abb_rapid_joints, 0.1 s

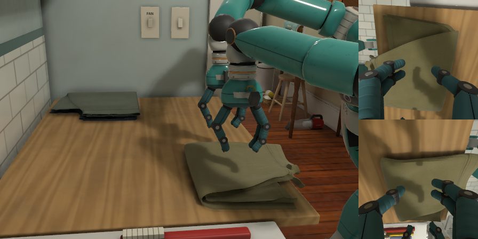R joints 117 48 -99 94 -67 64 62, 487 -47 100, -2 15 -99, -100 -2 2, 48, tips 0 -33 145, 12 32 147, -12 32 147. L joints 93 44 -64 94 -93 101 70, 484 100 99, -2 9 -100, 100 1 -2, 48, tips 0 33 146, 12 -32 147, -12 -32 147. Torso joints 458. Base. Camera 717 814 412, -13 -94 -33, -99 13 2
T_ROB_R: MoveAbsJ [116.5,47.8,-99.2,94.0,-66.9,63.9,62.3], vmax, fine, tool0;
T_ROB_R: g_MoveTo 47.9;
T_ROB_R: Set_thumb [0.0,-33.1,145.5];
T_ROB_R: Set_index [11.5,32.2,146.5];
T_ROB_R: Set_middle [-11.5,31.5,146.7];
T_ROB_L: MoveAbsJ [92.8,44.1,-64.4,94.1,-93.2,100.9,69.5], vmax, fine, tool0;
T_ROB_L: g_MoveTo 47.9;
T_ROB_L: Set_thumb [0.0,33.1,145.7];
T_ROB_L: Set_index [11.5,-32.0,146.8];
T_ROB_L: Set_middle [-11.5,-32.0,147.0];
Set_torso [458.4];
Set_base [0.0,0.0,0.0];

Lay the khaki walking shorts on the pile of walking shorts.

T_ROB_R: MoveAbsJ [114.2,44.2,-97.7,84.0,-64.1,67.3,55.4], vmax, fine, tool0;
T_ROB_R: g_MoveTo 46.7;
T_ROB_R: Set_thumb [0.0,-33.3,145.5];
T_ROB_R: Set_index [11.5,31.5,146.5];
T_ROB_L: MoveAbsJ [94.5,41.0,-66.0,84.4,-94.0,101.8,63.4], vmax, fine, tool0;
T_ROB_L: g_MoveTo 47.0;
T_ROB_L: Set_thumb [0.0,32.9,145.7];
T_ROB_L: Set_index [11.5,-31.7,146.8];
T_ROB_L: Set_middle [-11.5,-31.7,147.0];
